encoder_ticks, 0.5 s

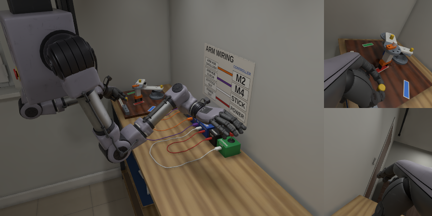R joints 10 -2 110 97 87 -106, 491 -411 218, 24 -70 -67, -12 -71 70, 96, tips 15 -12 123, 26 105 124, 5 106 125, -16 106 122, -40 102 103. L joints -24 12 119 -11 -47 100, 420 335 96, 64 -42 -65, -42 -89 17, 1, tips 13 -36 124, 22 -60 125, 5 -45 63, -12 -42 56, -28 -40 51. Torso joints 526. Base. Camera -112 -907 707, 48 75 -46, 83 -55 -4
2161,2021,3300,3152,3033,844,96,15,-12,123,26,105,124,5,106,125,-16,106,122,-40,102,103,1773,2186,3404,1920,1515,3189,1,13,-36,124,22,-60,125,5,-45,63,-12,-42,56,-28,-40,51,526,0,0,2048

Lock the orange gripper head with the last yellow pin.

2161,2021,3301,3152,3033,843,96,15,-12,123,26,105,124,5,106,125,-16,106,122,-40,102,103,1905,2383,3394,2081,1397,3244,0,17,-50,120,21,-45,119,5,-45,63,-12,-42,56,-27,-39,51,526,0,0,2048
